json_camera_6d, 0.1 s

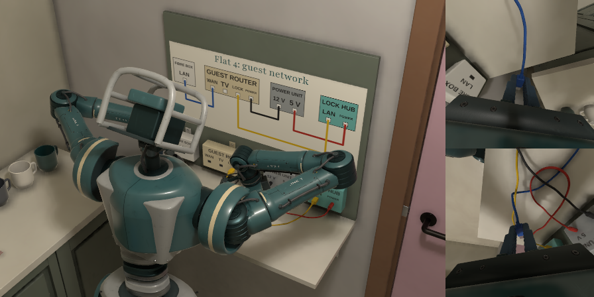R 129 189 1784, 34 77 54, -8 -55 83, 15. L -236 42 2015, -10 63 77, -92 23 -31, 15. Base. Camera 1284, -2 -83 -56
{"right": {"position": [0.129, 0.189, 1.784], "rotation": [-0.938, 0.322, 0.130, -0.076, -0.555, 0.828], "gripper": 0.015}, "left": {"position": [-0.236, 0.042, 2.015], "rotation": [0.374, 0.744, -0.554, -0.922, 0.233, -0.310], "gripper": 0.015}, "base": [0.000, 0.000, 0.000]}

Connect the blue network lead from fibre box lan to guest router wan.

{"right": {"position": [0.081, 0.166, 1.800], "rotation": [-0.923, 0.384, 0.027, -0.205, -0.548, 0.811], "gripper": 0.000}, "left": {"position": [-0.240, 0.032, 2.010], "rotation": [0.259, 0.768, -0.585, -0.964, 0.166, -0.208], "gripper": 0.000}, "base": [0.000, 0.000, 0.000]}
